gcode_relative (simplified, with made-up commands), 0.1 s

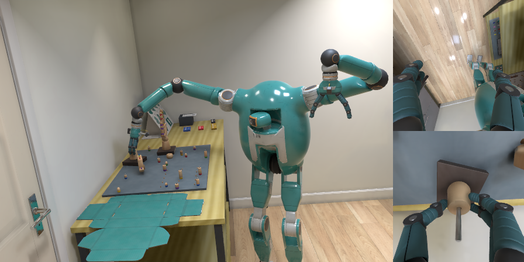R 287 -763 938, 7 -24 -97, 94 34 -2, 37, tips 0 -28 145, 12 26 146, -12 27 146. L 368 348 1178, 0 0 -100, 0 -100 0, 126, tips 0 75 145, 12 -74 147, -12 -74 147. Base. Camera 1920 511 1560, -86 -44 -26, -43 90 -11

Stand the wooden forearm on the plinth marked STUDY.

T1 G91 G1 X-0.4 Y2.1 Z-0.4 A-0.2 B0.2 C0.2 S22.3
